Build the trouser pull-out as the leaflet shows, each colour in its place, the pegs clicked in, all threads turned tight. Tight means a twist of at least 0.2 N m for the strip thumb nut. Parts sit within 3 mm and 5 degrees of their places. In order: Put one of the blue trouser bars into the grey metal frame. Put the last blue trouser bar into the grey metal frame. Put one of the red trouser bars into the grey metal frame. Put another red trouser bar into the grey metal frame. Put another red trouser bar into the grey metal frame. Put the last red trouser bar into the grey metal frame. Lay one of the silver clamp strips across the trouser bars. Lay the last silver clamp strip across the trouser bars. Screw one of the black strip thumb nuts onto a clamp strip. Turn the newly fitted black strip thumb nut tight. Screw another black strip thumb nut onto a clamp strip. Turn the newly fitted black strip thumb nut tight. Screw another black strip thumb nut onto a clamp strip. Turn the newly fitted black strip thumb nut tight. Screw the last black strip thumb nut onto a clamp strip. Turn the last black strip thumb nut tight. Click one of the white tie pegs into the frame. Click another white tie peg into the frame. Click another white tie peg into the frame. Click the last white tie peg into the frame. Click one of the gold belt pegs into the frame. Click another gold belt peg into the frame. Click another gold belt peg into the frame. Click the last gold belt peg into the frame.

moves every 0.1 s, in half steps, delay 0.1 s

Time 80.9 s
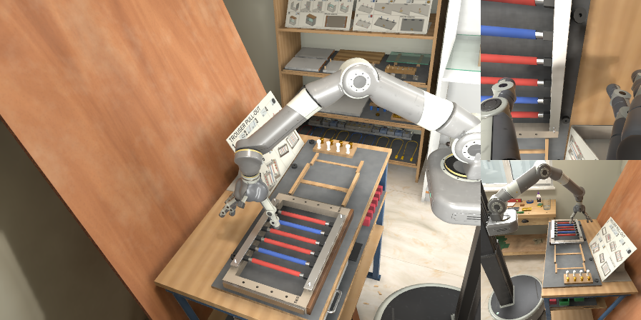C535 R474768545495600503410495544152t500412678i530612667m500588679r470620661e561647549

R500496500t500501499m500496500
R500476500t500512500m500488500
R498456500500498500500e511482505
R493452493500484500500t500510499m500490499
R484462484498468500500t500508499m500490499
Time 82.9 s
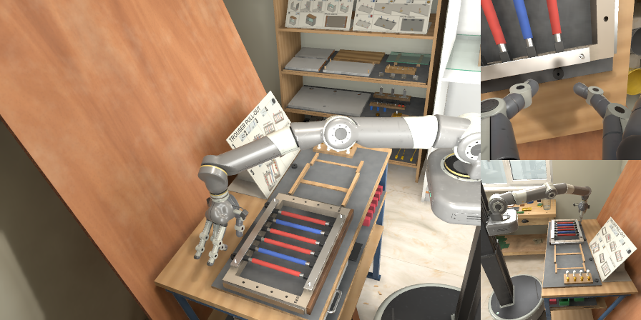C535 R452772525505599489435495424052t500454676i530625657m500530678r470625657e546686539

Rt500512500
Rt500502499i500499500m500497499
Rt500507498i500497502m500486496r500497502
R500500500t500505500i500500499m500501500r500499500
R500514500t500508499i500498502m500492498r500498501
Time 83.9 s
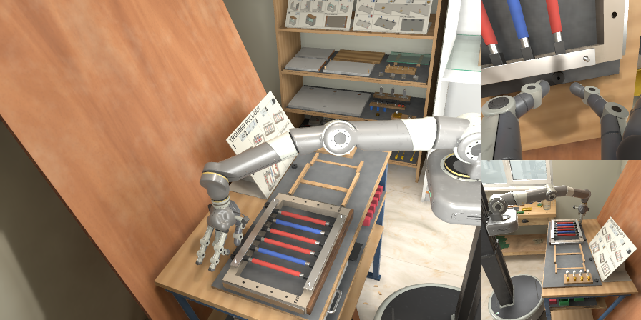C535 R452780524505599489435495424031t500471676i530625657m500525678r470624657e545691539

R500538502r500501500
R500536500t500503500m500498500
R500522500t500505500m500495500
R500510500t500505500
Rt500505500m500495500
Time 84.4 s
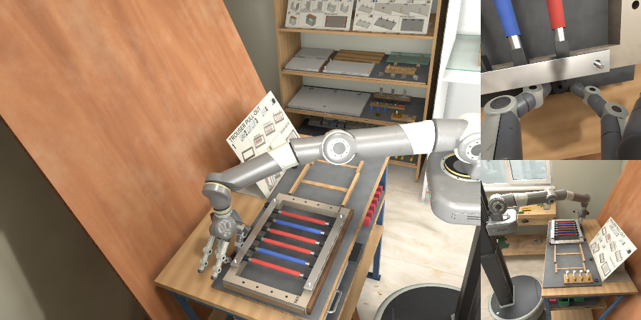C535 R452789525505599489435495424028t500473676i530625657m500524678r470625657e545698538

Rt500506500m500495500
R498504498t500503499m500498499
Rt500506498i500498502m500492497r500497502
Rt500510496i500493506m500485494r500493506
Rt500512496i500491508m500484494r500493506
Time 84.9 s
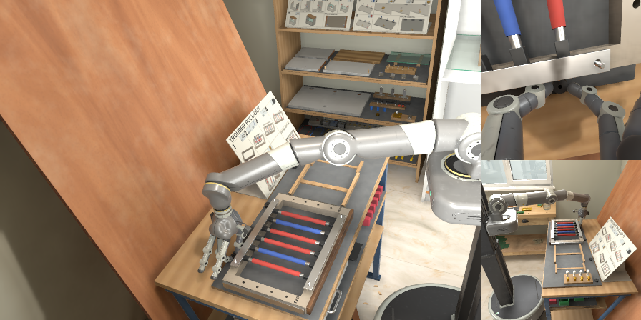C535 R452789525504599490435495424021t500476676i530624657m500520678r470624658e545698537

R500502498t500513495i500491507m500484494r500492506
R500482498i500492506r500492506
R500456500t500512496i500493505r500492506
R503430506500496500500i500497502r500492505
R509420511500490500500r500492505
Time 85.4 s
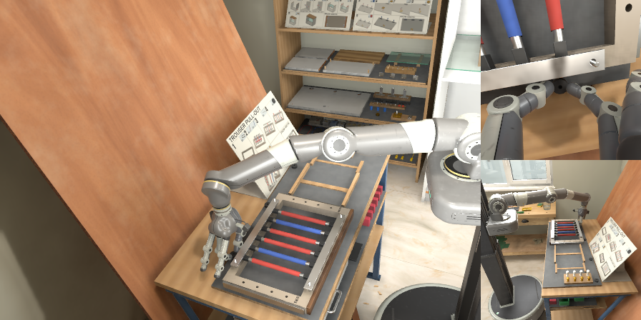C535 R452785524504599490435495424019t500477675i530609670m500519677r470612667e545694538

R514422522498482500500r500492505
R523428531498472498500r500492504e516440534
R535440546500458498500e519440546
R546450561500442498500
R558468581500426498500r500495502
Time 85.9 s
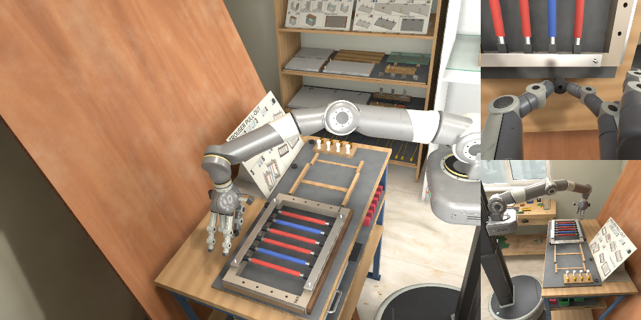C535 R457765532506599491455495411019t500477675i530606672m500519677r470600674e549675547

R570484596500412498500
R575494603500404498500
R577498605500402498500
R576500601500406498500
R574502599500408498500e557460567
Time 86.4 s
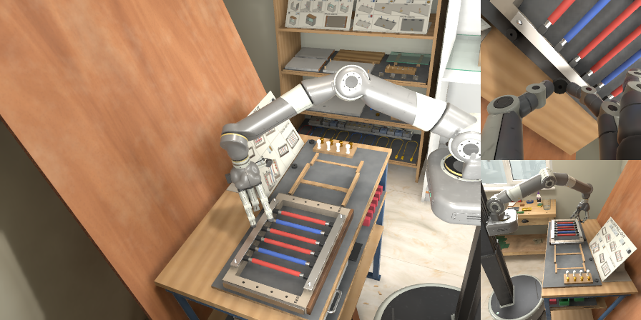C535 R476760558511599499536495407019t500477675i530605672m500519677r470595676e561658566

R563508585500420500500e552472560
R551518570500438500500
R533530546500458498500
R517540524500476498500
R507544511
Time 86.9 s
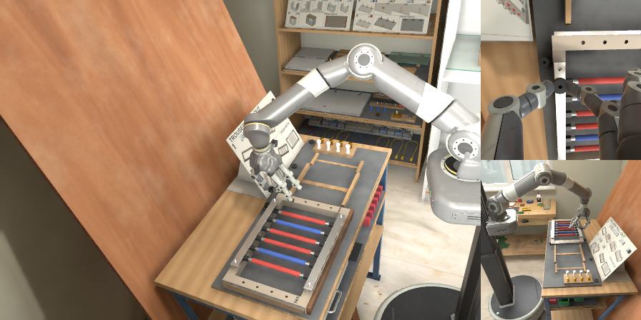C535 R492764579509599506586495450019t500477675i530605672m500519677r470595676e573651580

R504542504502498500500
R502526500
R502510500500500500500
R500500500
hold
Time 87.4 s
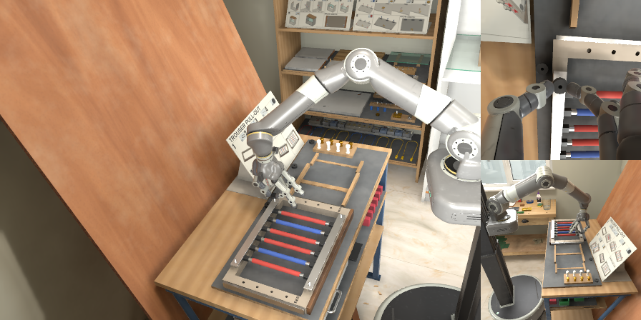C535 R493773580509599507589495454019t500477675i530605672m500519677r470595676e572655582

R500500500
R502502500
R502506502
R502510502
R500510502
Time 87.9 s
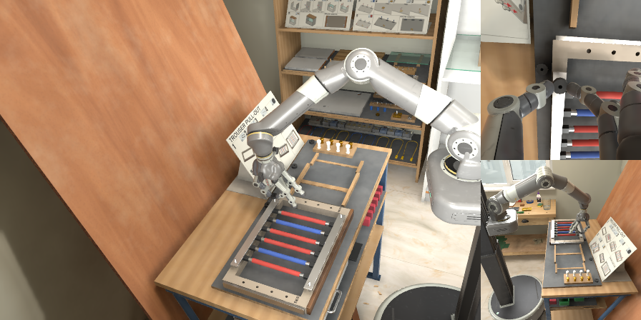C535 R493773580509599507589495454019t500477675i530605672m500519677r470595676e572655582

R500506500
hold
hold
R500508500
R500514500500506500500
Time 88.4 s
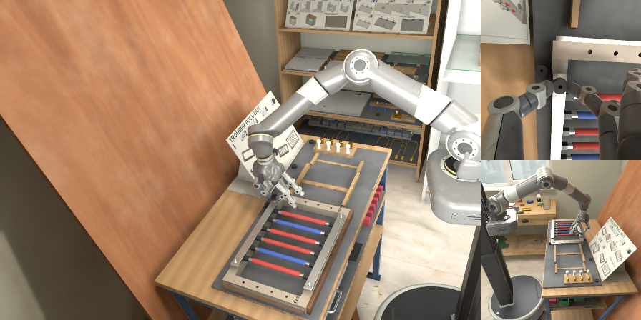C535 R493775580509599507589495454019t500477675i530605672m500519677r470595676e571656582

R500510502498544502500
R498502502496584504500
R500502504495598506500e505502511
R500502504497600506500t500510497i500502498m500485495
R502500504499600506500
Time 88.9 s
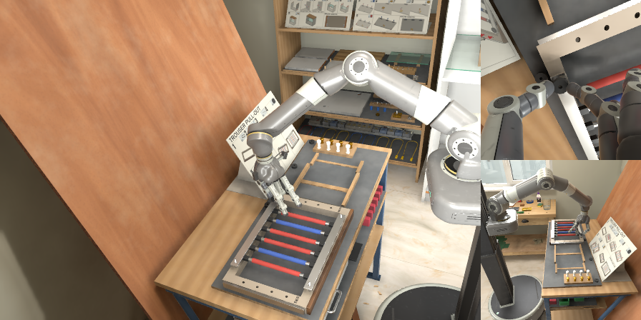C535 R492777581508600499545495411019t500477675i530605672m500519677r470595676e572656583

R502500504499598506500m500486495
R502502502499598506500t500509497e503468476
R504502502502600504500m500486495e488456442
R504500502502602504500m500487495
R502500502502602502500t500508497e493472455
